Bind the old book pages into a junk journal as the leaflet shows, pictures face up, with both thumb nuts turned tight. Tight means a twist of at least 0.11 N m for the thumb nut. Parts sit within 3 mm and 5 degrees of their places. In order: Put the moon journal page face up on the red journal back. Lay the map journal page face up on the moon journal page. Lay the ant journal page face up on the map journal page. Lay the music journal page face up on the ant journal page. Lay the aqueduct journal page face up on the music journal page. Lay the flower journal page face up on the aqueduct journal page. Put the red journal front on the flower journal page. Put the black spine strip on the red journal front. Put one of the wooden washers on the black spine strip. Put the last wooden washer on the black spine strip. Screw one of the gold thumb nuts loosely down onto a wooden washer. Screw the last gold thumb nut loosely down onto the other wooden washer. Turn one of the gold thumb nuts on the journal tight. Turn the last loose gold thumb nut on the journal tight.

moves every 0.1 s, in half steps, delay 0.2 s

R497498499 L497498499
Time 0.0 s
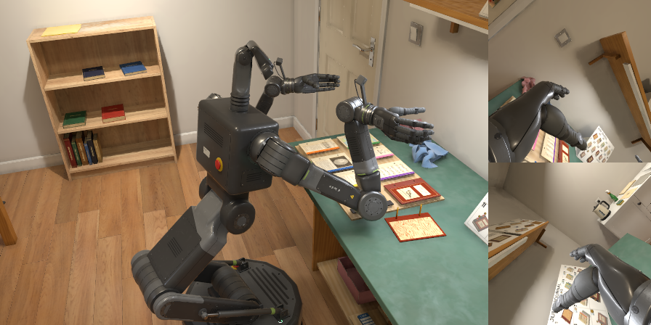C531 R617639532599496485485500401096t515488623i521606624m504606625r487607622l472604602e585714537 L569661664564488424424498435096t515512623i521394624m504394625r487393622l472396602e482736693

hold
L497498499504500500500
L496500500511502498500
L493502500518502499500
L490504499525502499500e479476535
L488506500532502500500e472466547
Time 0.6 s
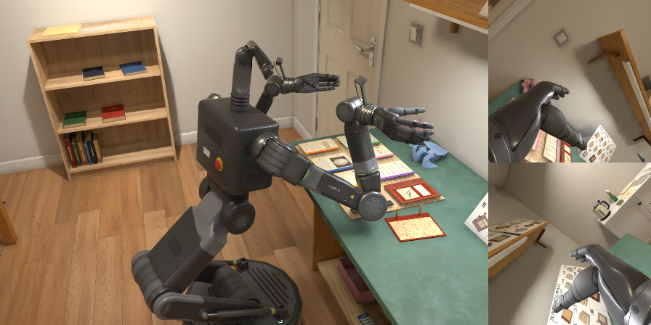C531 R617639532599496485485500401096t515488623i521606624m504606625r487607622l472604602e585714537 L569661663564492424423501436096t515512623i521394624m504394625r487393622l472396602e482735694

L488510503537504499500e464460553
L485512506541504499500e459454556
L483514510547504501500e451444559
L480516517551504500500e446436557
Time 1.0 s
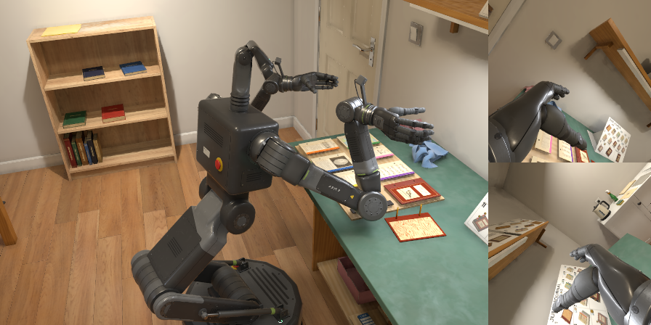C531 R617639532599496485485500401096t515488623i521606624m504606625r487607622l472604602e585714537 L567664664562512423422518440096t515512623i521394624m504394625r487393622l472396602e474727705

L476518523553504499500e437428555
L474520531554504501500e431422552
L471516538555502503500e425414546
L468514544553500504500e422410537
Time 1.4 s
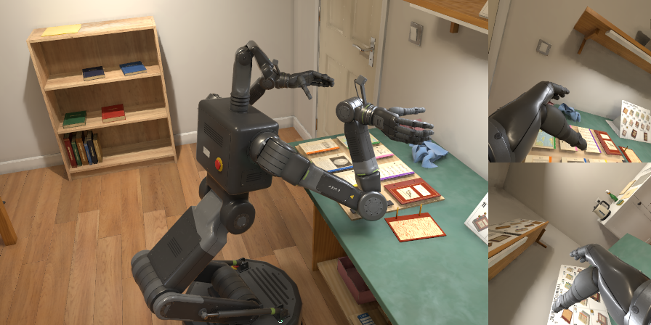C531 R616639532599496485485500401096t515488623i521606624m504606625r487607622l472604602e585714537 L563669667560537429420535451096t515512623i521394624m504394625r487393622l472396602e465717714

L463512552551500505500e417408528
L462508557549498504500e413410518
L457504562549498504500e413410507
L454500564547496505500e410412497
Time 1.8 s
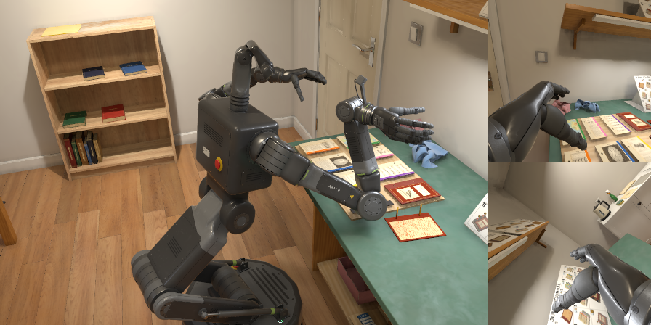C531 R616639532599496485485500401096t515488623i521606624m504606625r487607622l472604602e585714537 L556673679558564450419549468096t515512623i521394624m504394625r487393622l472396602e445695722

L452494565541494504500e413418486
L450488564539492503500e417422477
L449486563537492504500e422428469
L450484557533492504500e427434466
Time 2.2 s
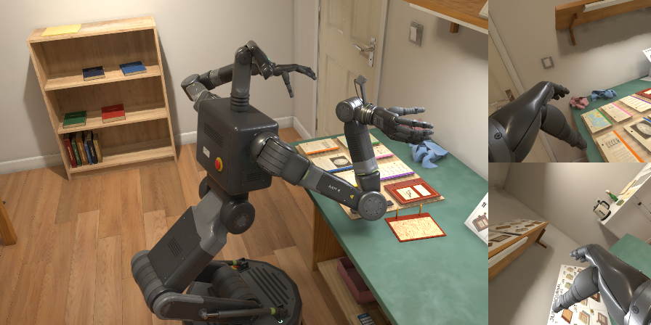C531 R616639532599496485485500401096t515488623i521606624m504606625r487607622l472604602e585714537 L547674692558577471418554480096t515512623i521394624m504394625r487393622l472396602e431681721

L452482553529492502500e437446463
L456480547524492502500e444456463
L459482540522492501500e451462464
L465484532517492502500
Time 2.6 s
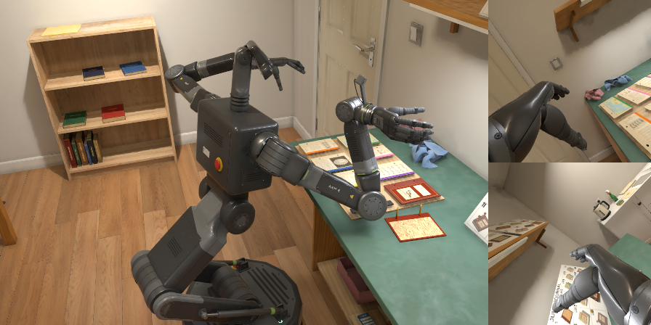C531 R616639532599496485485500401096t515488623i521606624m504606625r487607622l472604602e585714537 L536670706557582495418556488096t515512623i521394624m504394625r487393622l472396602e414666712

L471486526514492501500
L479490519510494501500
L488492512
hold
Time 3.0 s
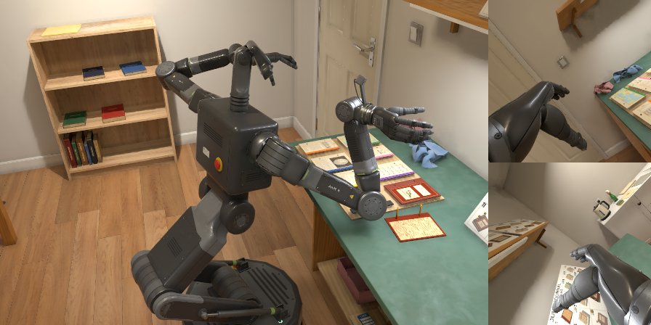C531 R616639532599496485485500401096t515488623i521606624m504606625r487607622l472604602e585714537 L530668711556583505418556489096t515512623i521394624m504394625r487393622l472396602e408661707

hold
L499498498502500499500
L499498498
hold
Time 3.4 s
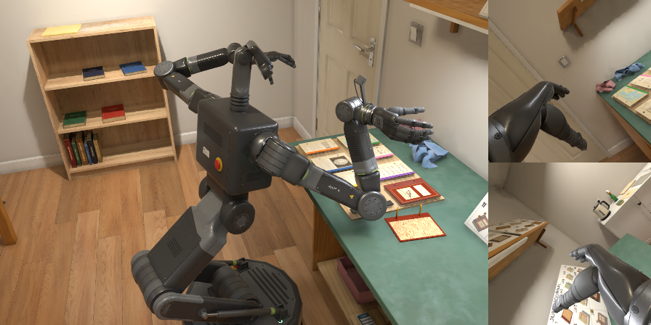C531 R616639532599496485485500401096t515488623i521606624m504606625r487607622l472604602e585714537 L529668713556583507418556490096t515512623i521394624m504394625r487393622l472396602e407660706

B500500499
B499499493
B498498484
B498497474
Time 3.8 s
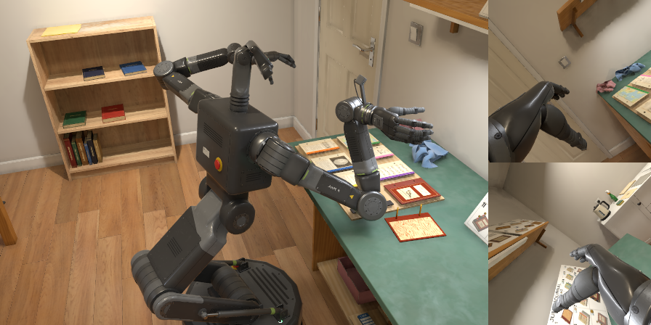C531 R616639531599496484484500401096t515488623i521606624m504606625r487607622l472604602e585714536 L530668712556582507418557490096t515512623i521394624m504394625r487393622l472396602e407660706

B497497464
B496496456
B495495448
B494494441
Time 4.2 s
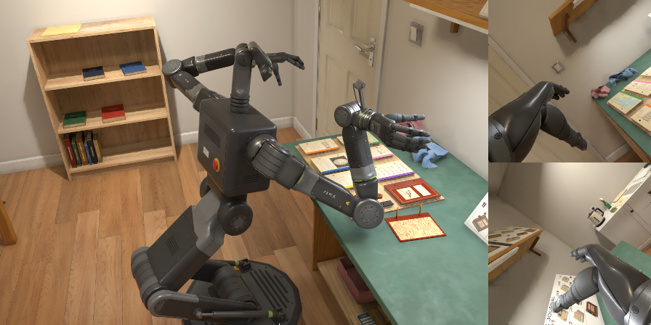C531 R610639518597496476476500403096t515488623i521606624m504606625r487607622l472604602e581714528 L540668705557582502418557497096t515512623i521394624m504394625r487393622l472396602e415660709

B493493435
B492492429
B492492425
B492493422
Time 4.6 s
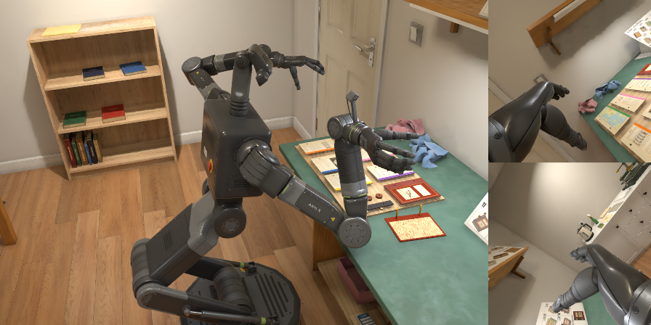C531 R591639486590496456456500410096t515488623i521606624m504606625r487607622l472604602e563714500 L562668685556582490419557515096t515512623i521394624m504394625r487393622l472396602e442660714

B492493420
B492492420
B492492420
B492492420
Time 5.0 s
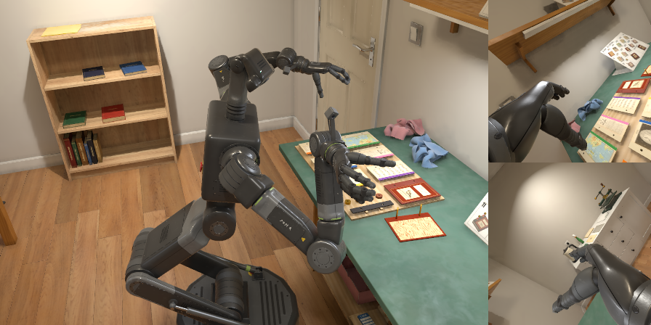C531 R566639460579496438438500421096t515488623i521606624m504606625r487607622l472604602e545714483 L578668660552582478424557531096t515512623i521394624m504394625r487393622l472396602e464660715

B492492424
B492492427
B493493432
B494494438
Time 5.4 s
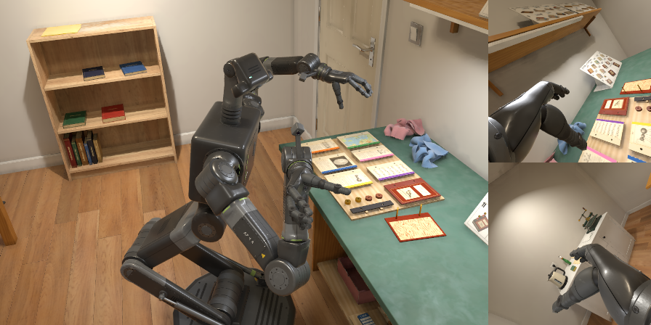C531 R531639437562496422422500438096t515488623i521606624m504606625r487607622l472604602e516714464 L591668629546582467433557548096t515512623i521394624m504394625r487393622l472396602e493660709

B495495445
R501498502 B495495452
B496496462
B497497470
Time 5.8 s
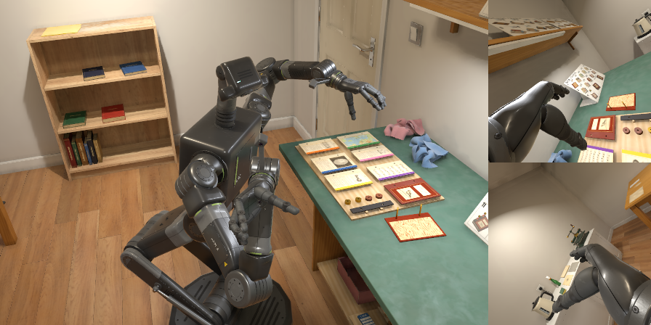C531 R502639426547496412412500453096t515488623i521606624m504606625r487607622l472604602e491714455 L595668604539582459443557560096t515512623i521394624m504394625r487393622l472396602e514660699

B498498479
B499499489
hold
hold
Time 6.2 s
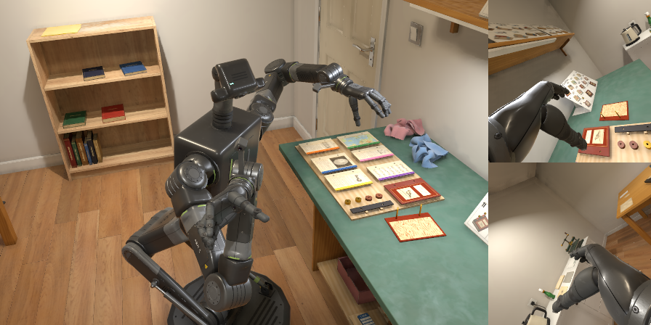C531 R488639423539496408408500460096t515488623i521606624m504606625r487607622l472604602e477714452 L595668592536582456448557564096t515512623i521394624m504394625r487393622l472396602e525660693

hold
L499502503503500501500
L501514513507498500500
L506530529515498503500e489504504
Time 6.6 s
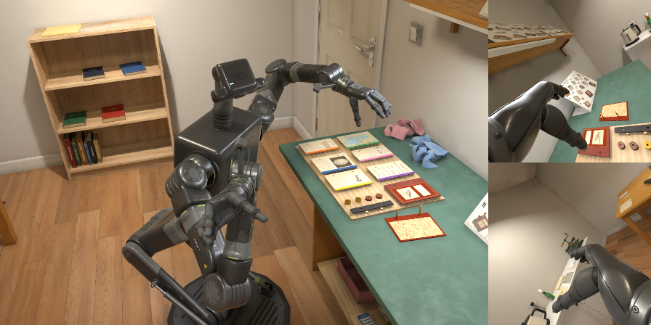C531 R488639423539496408408500461096t515488623i521606624m504606625r487607622l472604602e477714452 L596668593536583456448556564096t515512623i521394624m504394625r487393622l472396602e525660693

L506546545524498505500e485510506
L504560558530500508500e482514508
L498574571534502510500e474516511
L487584577536508514500e471518510
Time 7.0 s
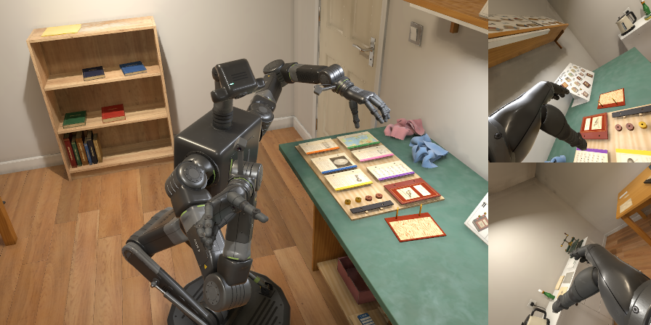C531 R488639423539496408408500460096t515488623i521606624m504606625r487607622l472604602e477714452 L597675600534588467446547570096t515512623i521394624m504394625r487393622l472396602e523661693

L476588581535512517500e468526512
L465588579533518520500e469532511
L456584572528522521500e470530508
L450580562522526522500e472532507
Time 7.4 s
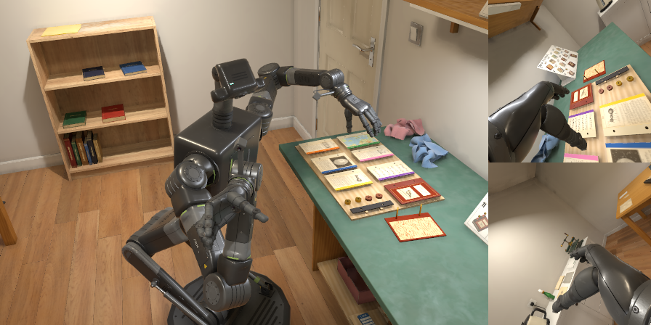C531 R488639423539496408408500460096t515488623i521606624m504606625r487607622l472604602e477714452 L593693616523596487447524581096t515512623i521394624m504394625r487393622l472396602e516664696

L450568550517528520500e476534507
L451556538510528517500e483534503
L458544527506524515500e483524503
L468532516503518512500e488516503
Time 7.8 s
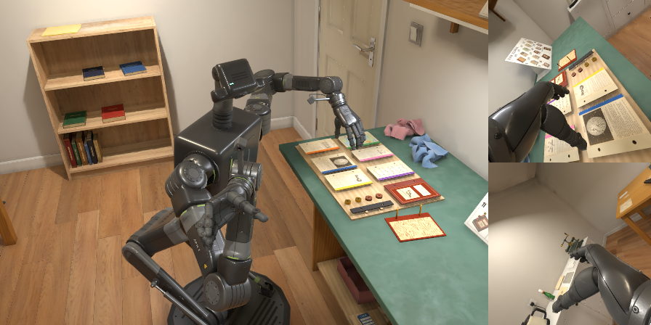C531 R488639423539496408408500460096t515488623i521606624m504606625r487607622l472604602e477714452 L582709628508600497461505592096t515512623i521394624m504394625r487393622l472396602e510671697

L480520509502512508500e494512501
L490506503e498508501
hold
L499498498500500500500
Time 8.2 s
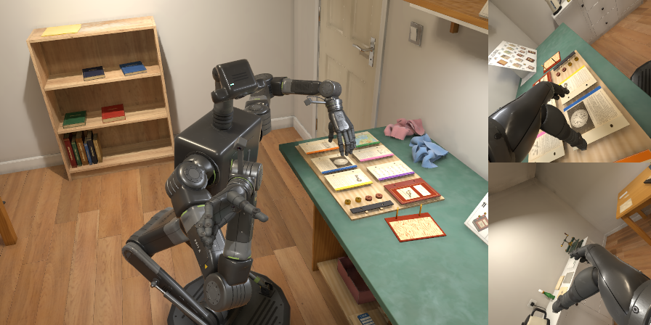C531 R488639423539496408408500461096t515488623i521606624m504606625r487607622l472604602e477714452 L576715632500600499472501596096t515512623i521394624m504394625r487393622l472396602e508676697

L499498498
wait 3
L498496497
hold
hold
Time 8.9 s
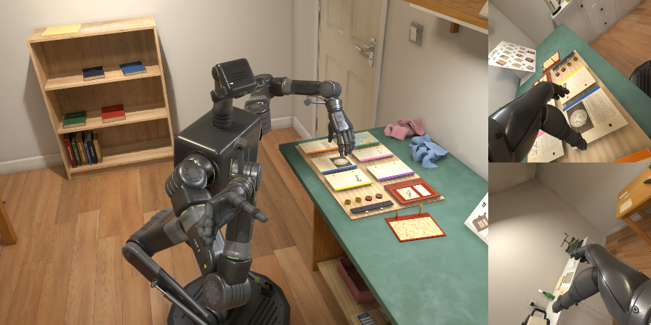C531 R488639423539496408408500461096t515488623i521606624m504606625r487607622l472604602e477714452 L576715632500600499472501596096t515512623i521394624m504394625r487393622l472396602e508676697

hold
Li500499500
Lt500505498i500493497m500497498r500499500
Lt500513493i500485492m500489494r500493496l500497498
Lt501519488i500480487m500483489r500487492l499491494
Lt499519486i500481486m500483488r500484489l498483486
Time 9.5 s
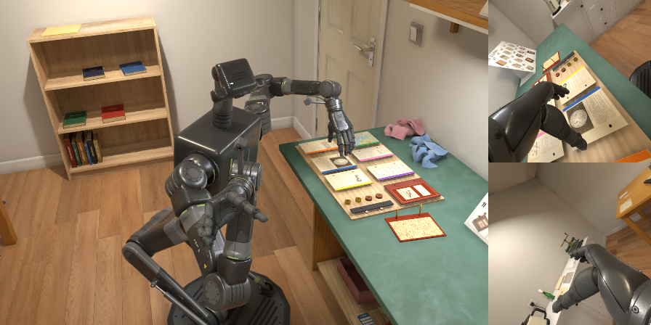C531 R488639423539496408408500461096t515488623i521606624m504606625r487607622l472604602e477714452 L576715632500600499472501596096t515513623i521394624m504393625r487393622l472396602e508676697

Lt499513489r500484488l498482483
Lt499506494i500494493m500491493
Lt500502497r500493494l499495494
Ll499498498
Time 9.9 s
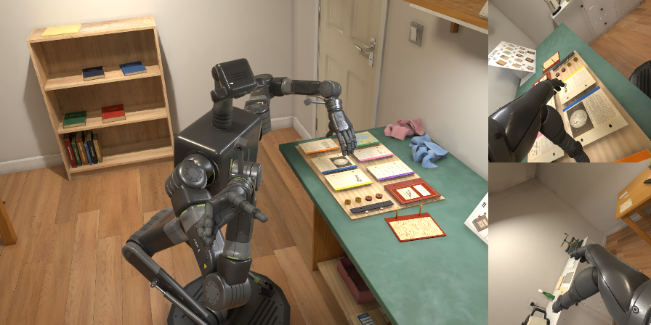C531 R488639423539496408408500461096t515488623i521606624m504606625r487607622l472604602e477714452 L576715632500600499472501596096t515535608i521372609m504374612r487374609l470378587e508676697

L499506498t500496504i500505504m500506504r500505504l501504504
L501526497i500505504m500506505r500505505
L500542500t500491507i500508507m500509507r500509507l502507507
L500544500t500489508i500510508m500505504l501506505
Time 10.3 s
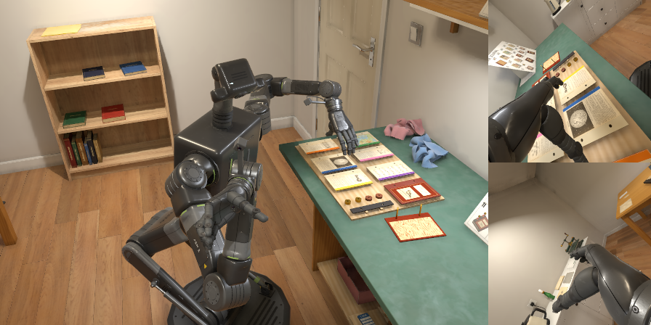C531 R488639423539496408408500461096t515488623i521606624m504606625r487607622l472604602e477714452 L576715632500600499472501596096t515536607i521371608m504371609r487371606l469376585e508676697

L500536500i500504504m500505504r500506504
L501522497i500505504m500505504r500504503l500501501
L499510498t501500500i500503501m500503501
L499502498t500507496i500503502m500501501r500501501
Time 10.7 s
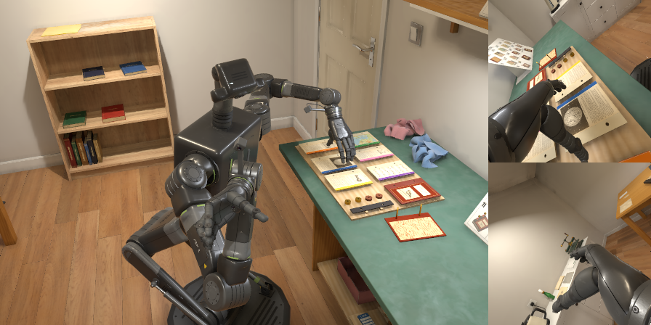C531 R488639423539496408408500461096t515488623i521606624m504606625r487607622l472604602e477714452 L576723632500600499472501596096t515524616i521381616m504379616r487379613l472387596e507675697

Lt500501499m500501501r500501501
Lt500492503i500504502m500502501
Lt501476508i500512504m500507501
Lt500500501i500499499m500501500
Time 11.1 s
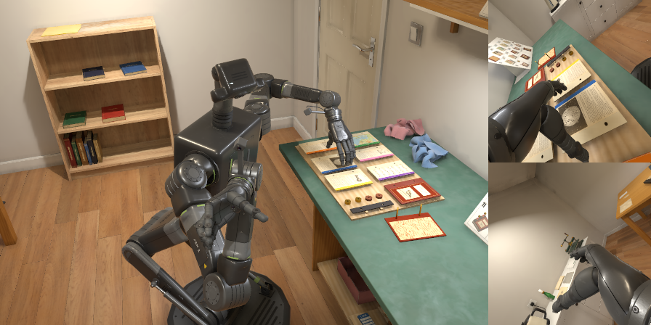C531 R488639423539496408408500461096t515488623i521606624m504606625r487607622l472604602e477714452 L576725632500600499472501596096t515527615i521384618m504382618r487382615l472386595e507675698

Lt500506498m500498500
hold
hold
L490510494i500500501m500501500r500501500
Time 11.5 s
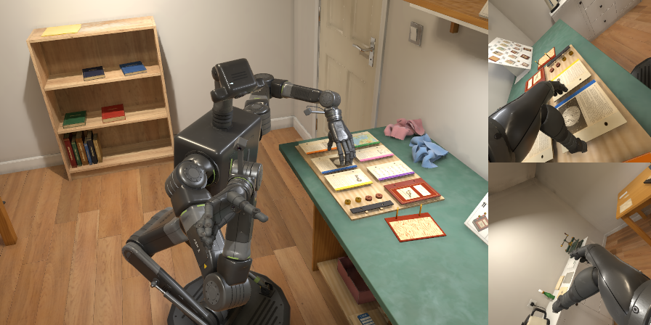C531 R488639423539496408408500461096t515488623i521606624m504606625r487607622l472604602e477714452 L576725632500600499472501596096t515518619i521386619m504385619r488383616l472386595e507675697

L482520492500502500500
L482526492
L487528494i500501500
L494526497
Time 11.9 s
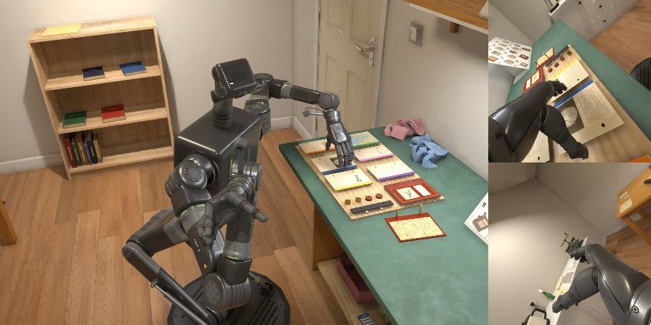C531 R488639423539496408408500461096t515488623i521606624m504606625r487607622l472604602e477714452 L574727631500600499473501596096t515522617i521384618m504384619r488384616l472386595e506675698

L497522499
L500514500
L499508498
hold
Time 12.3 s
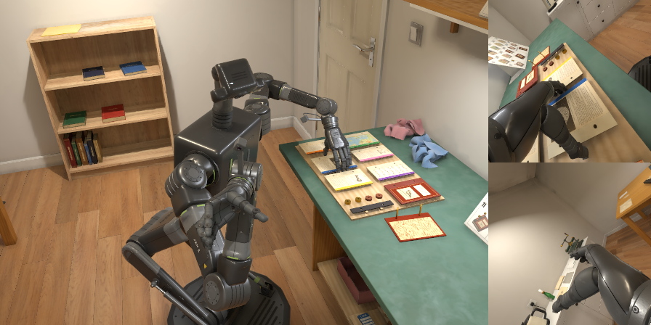C531 R488639423539496408408500461096t515488623i521606624m504606625r487607622l472604602e477714452 L573733630500600499473501596096t515522617i521385619m504384619r488384616l472386595e506674698

L499502498t500499500m500499501
hold
hold
hold
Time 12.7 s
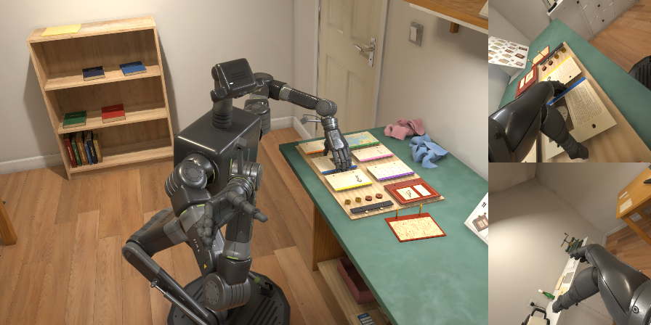C531 R488639423539496408408500461096t515488623i521606624m504606625r487607622l472604602e477714452 L573733630501600498473502596096t515522617i521385619m504384619r488384616l472386595e506674698

L502498499t501500501
L502494499t502500501
Lt501499500
L499496498
Lt499500500
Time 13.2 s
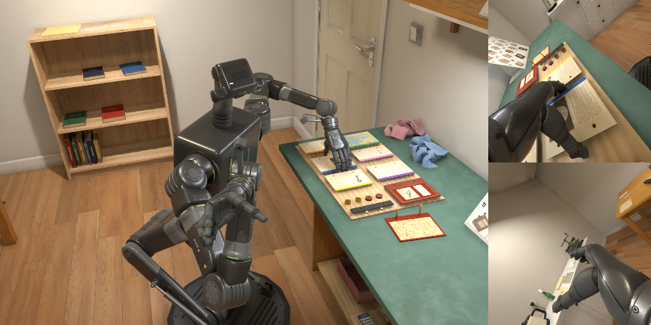C531 R488639423539496408408500461096t515488623i521606624m504606625r487607622l472604602e477714452 L573733630500600498473502596096t516522618i521385619m504384620r488384616l472386595e506674698

Lt499496502i500504503m500506503r500504503l500505504
Lr500509506
Lt500496502i500505503m500506503r500504503
L500498500i500506503m500506503r500505503l500505504
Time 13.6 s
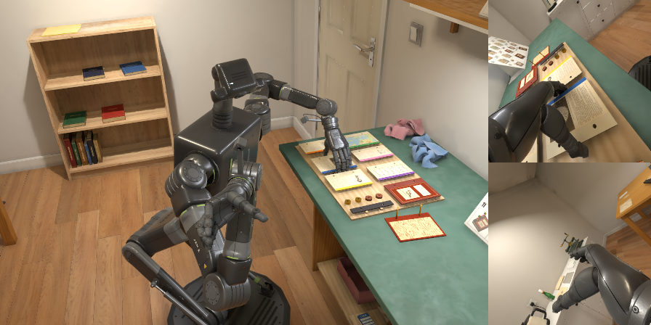C531 R488639423539496408408500461096t515488623i521606624m504606625r487607622l472604602e477714452 L573733630500600498473502596096t515519619i521387621m504386622r488387618l472390598e506674698

Lt500502499i500503501m500501500r500501500l500505504
Lt500499500i500503501
Lr500502500
L499498498t500495502i500503502m500503501r500501500l500501501
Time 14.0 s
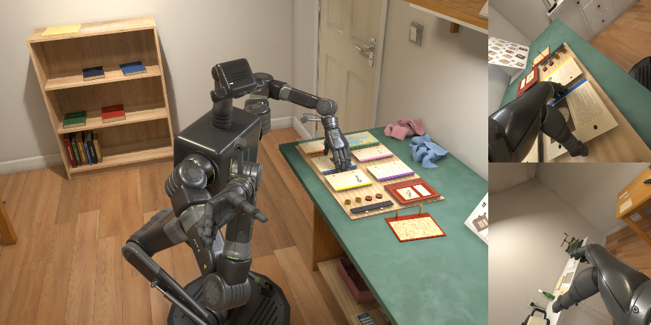C531 R488639423539496408408500461096t515488623i521606624m504606625r487607622l472604602e477714452 L573733630501600498473502596096t515520618i521390622m504388622r488390620l472396603e506674698

L499496498r500501500
Lt499497501r500499500
Lm500501501
hold
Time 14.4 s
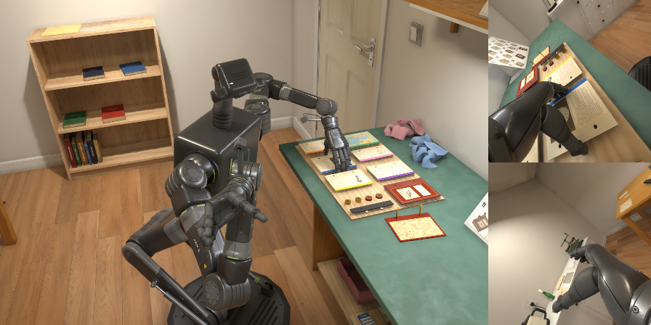C531 R488639423539496408408500461096t515488623i521606624m504606625r487607622l472604602e477714452 L573732630500600498473502596096t516518620i521389622m504390623r488390620l472398603e506674698

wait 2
L500498500
hold
L500496500e502506499
Le502506499
L499488498
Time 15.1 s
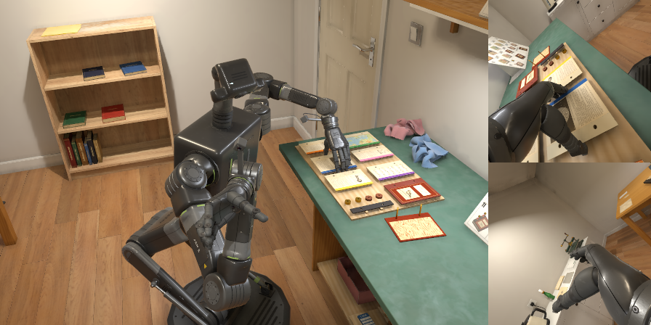C531 R488639423539496408408500461096t515488623i521606624m504606625r487607622l472604602e477714452 L573732630500600499473502596096t515518619i521389622m504390624r488389620l472398603e506674698

L499478498
L499474498
hold
L499494498
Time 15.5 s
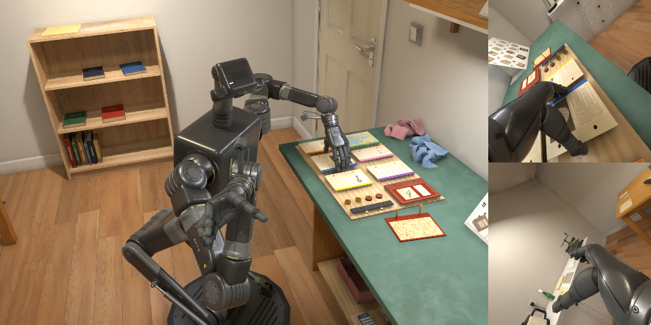C531 R488639423539496408408500461096t515488623i521606624m504606625r487607622l472604602e476714452 L573730630500600499473501596096t515518619i521389622m504390624r488389620l472398603e505675698

hold
hold
L508484482
L517470462t500497501r500502500
L531460438
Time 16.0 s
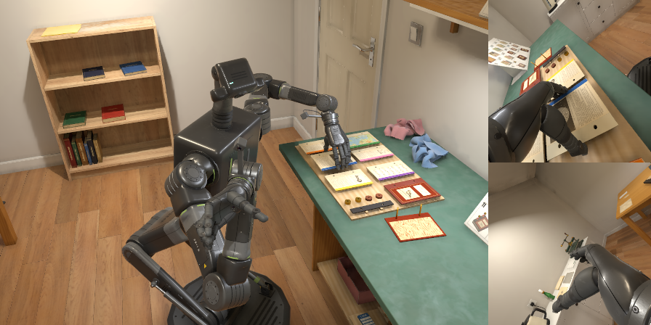C531 R488639423539496408408500461096t515488623i521606624m504606625r487607622l472604602e477714452 L573728629500600499473502596096t515518619i521389622m504390624r488389620l472398603e506675698

L538460422500502500500
L544470409r500499500
L546482404500504500500
L548492400497504499500
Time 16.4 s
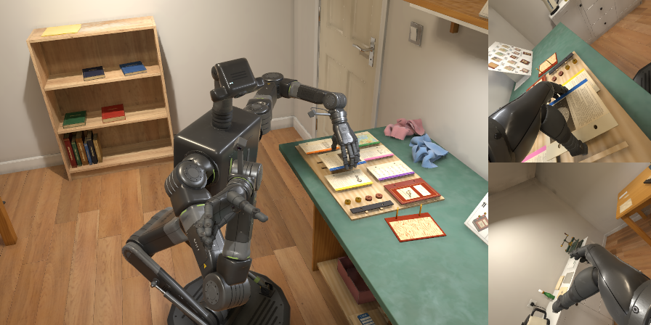C531 R488639423539496408408500461096t515488623i521606624m504606625r487607622l472604602e477714452 L581721615500600499474501597096t515518620i521389622m504390624r488390620l472398603e523674695

L548496400497504499500
L548498400499504498500
L548498400499504498500
L548498400497504499500
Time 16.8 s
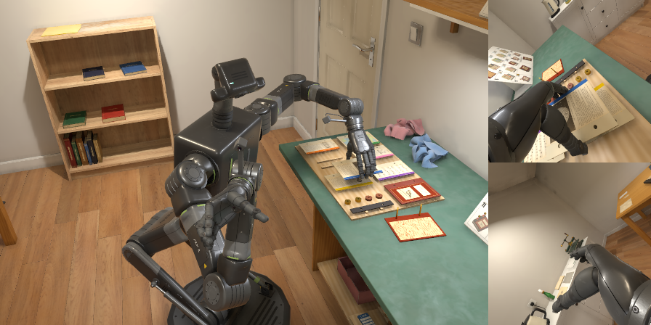C531 R488639423539496408408500461096t515488623i521606624m504606625r487607622l472604602e477714452 L590720597499600498477502597096t515518620i521389622m504390624r487389620l472398603e540674687

L546498401497504499500e582498422
L546498401
L546496401499504498500
L546496401
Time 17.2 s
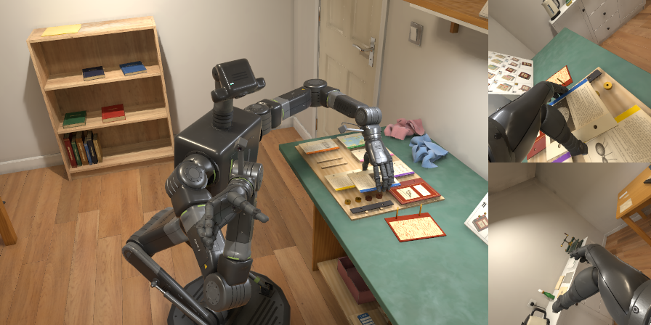C531 R489639423539496408408500461096t515488623i521606624m504606625r487607622l472604602e477714452 L602720574499600497480503598096t515518620i521389622m504390624r487389620l472398603e563674668

L547496403497504499500
L547498403497504499500
L547498403499504498500e542498397
L547498405499504498500e533498397
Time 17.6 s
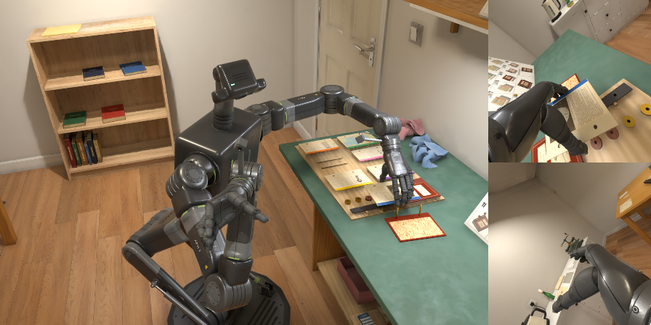C531 R488639423539496408408500461096t515488623i521606624m504606625r487607622l472604602e477714452 L611720557499600496482503598096t515518620i521389622m504390624r487389620l472397603e573675654

L543496412e524500402
L531500433497502499500e516504424
L522498455
L513498479499502498500
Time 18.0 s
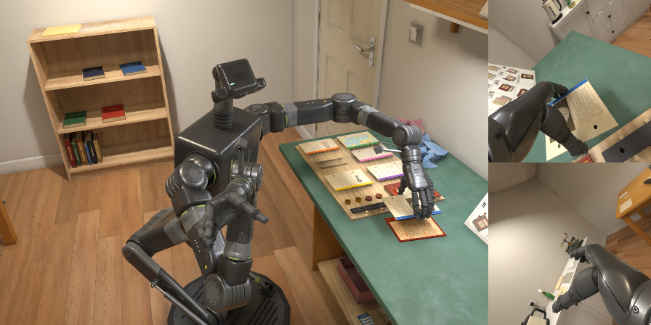C531 R488639423539496408408500461096t515488623i521606624m504606625r487607622l472604602e477714452 L620720538498600496484504599096t515518620i521389622m504390624r487389620l472397603e580675634

L507498491
L501498497499500498500
hold
hold
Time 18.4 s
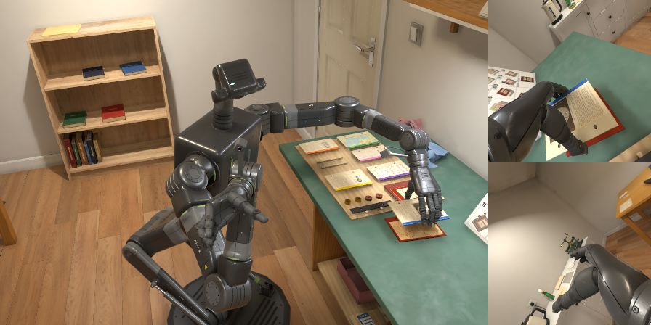C531 R488639423539496408408500461096t515488623i521606624m504606625r487607622l472604602e477714452 L623720533499600495486504599096t515518620i521389622m504390624r487389620l472397603e582675625

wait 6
L499496503
L498496504
hold
hold
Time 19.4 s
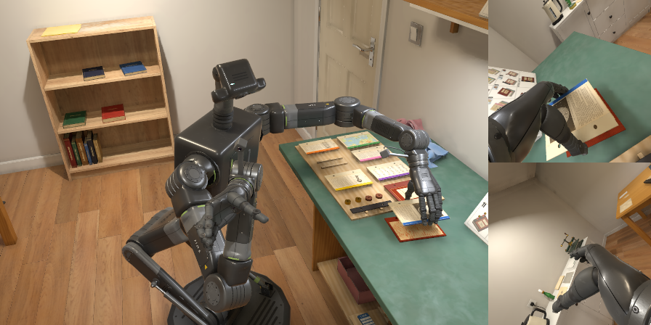C531 R488639423539496408408500461096t515488623i521606624m504606625r487607622l472604602e477714452 L623720533499600495485505599096t515518620i521389622m504390624r487389620l472397603e582675626

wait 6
L497502502499500503500
L495506503
L495508503499500503500
L497506502
